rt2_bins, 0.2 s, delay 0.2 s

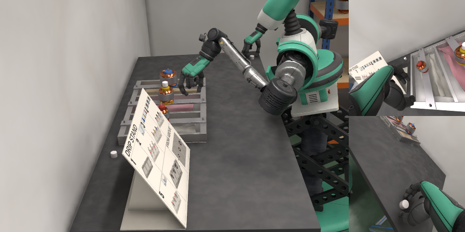R 329 -499 19, 1 0 -100, 78 62 1, 39, tips 15 20 124, 23 74 126, 6 74 125, -10 40 66, -21 39 60. L 436 372 189, 1 0 -100, -79 -61 0, 39, tips 15 -20 124, 24 -74 126, 6 -74 125, -10 -40 66, -21 -39 59. Base. Camera 20 1769 845, 30 -84 -46, -95 -30 -7

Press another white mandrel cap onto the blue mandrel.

0 128 128 127 128 128 128 153 128 128 128 128 128 128 128 128 128 128 128 128 128 128 128 128 128 128 128 128 128 150 128 128 128 128 128 128 128 128 128 128 128 128 128 128 128 128 128 128
